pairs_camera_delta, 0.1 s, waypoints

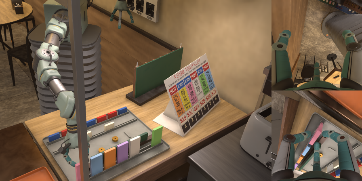R -213 280 1144, 7 91 40, -59 -29 76, 36, tips 0 -26 147, 23 13 147, -23 13 147. L -98 -455 1965, -5 84 54, -9 54 -84, 142, tips 0 82 147, 71 -41 147, -71 -41 147. Base. Camera 974, 5 -84 -54

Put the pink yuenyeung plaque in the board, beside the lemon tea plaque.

R: position x=+0 y=+4 z=+2 rotation rx=+0.1 ry=+0.0 rz=+0.0 grip=-1 thumb thumb_x=+0 thumb_y=+0 thumb_z=+0 index index_x=+0 index_y=-1 index_z=+0 middle middle_x=+1 middle_y=+0 middle_z=+0 | L: position x=+0 y=+0 z=+0 rotation rx=-0.1 ry=+0.0 rz=+0.0 | base forward=+0 left=+0 turn_left=+0.1
